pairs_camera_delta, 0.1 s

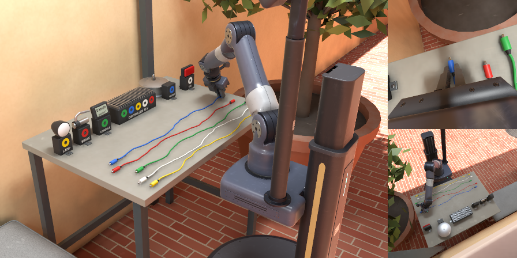R 130 -163 2188, 29 57 77, 82 27 -51, 13. Base. Camera 886, 1 -89 -46

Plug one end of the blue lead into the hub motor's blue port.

position x=-3 y=-15 z=-10 rotation rx=-0.3 ry=-3.7 rz=-2.0 grip=-13 | base forward=+0 left=+0 turn_left=+0.0
